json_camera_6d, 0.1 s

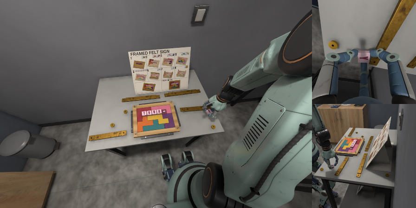R 349 48 681, 0 52 86, 11 -85 51, 31, tips 0 -24 146, 20 12 146, -19 11 145. Base. Camera 657, 0 -53 -85
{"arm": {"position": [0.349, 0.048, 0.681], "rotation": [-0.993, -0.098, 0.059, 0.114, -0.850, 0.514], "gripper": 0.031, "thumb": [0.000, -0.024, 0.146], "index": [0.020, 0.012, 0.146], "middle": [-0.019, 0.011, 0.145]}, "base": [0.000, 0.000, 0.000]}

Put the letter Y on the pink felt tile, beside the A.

{"arm": {"position": [0.297, 0.035, 0.666], "rotation": [-0.988, -0.134, 0.083, 0.157, -0.841, 0.518], "gripper": 0.016, "thumb": [0.000, -0.018, 0.144], "index": [0.014, 0.006, 0.143], "middle": [-0.016, 0.009, 0.144]}, "base": [0.000, 0.000, 0.000]}
